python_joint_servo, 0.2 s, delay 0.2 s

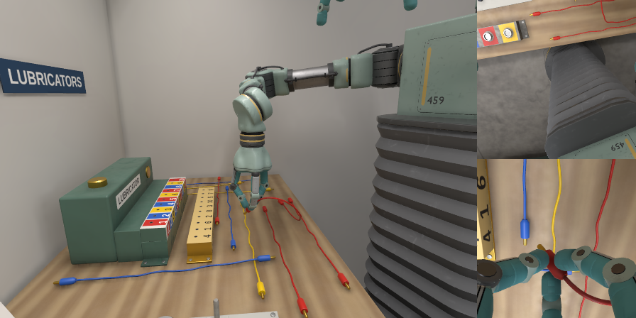R joints 85 46 -99 108 109 -94 -43, 474 -233 114, 2 -1 -100, -70 71 -2, 11, tips 0 -17 147, 12 0 144, -12 1 144. L joints 129 9 -85 85 -97 129 -53, 382 -23 518, 0 0 -100, 0 -100 0, 142, tips 0 82 147, 71 -41 147, -71 -41 147. Torso joints 478. Base. Camera 761 344 384, -39 -89 -23, -91 41 -3
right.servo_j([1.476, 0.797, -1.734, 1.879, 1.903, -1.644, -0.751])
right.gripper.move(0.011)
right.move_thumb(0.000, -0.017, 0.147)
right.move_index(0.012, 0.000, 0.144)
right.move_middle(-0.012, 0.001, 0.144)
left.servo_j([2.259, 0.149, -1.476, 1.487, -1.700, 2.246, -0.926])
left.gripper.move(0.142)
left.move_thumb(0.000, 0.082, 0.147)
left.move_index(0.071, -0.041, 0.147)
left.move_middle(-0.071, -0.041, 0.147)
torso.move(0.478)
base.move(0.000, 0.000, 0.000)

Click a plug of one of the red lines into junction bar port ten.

right.servo_j([1.496, 0.881, -1.757, 1.813, 1.944, -1.596, -0.453])
right.gripper.move(0.000)
right.move_thumb(0.000, -0.015, 0.146)
right.move_index(-0.006, -0.002, 0.135)
right.move_middle(0.006, -0.002, 0.134)
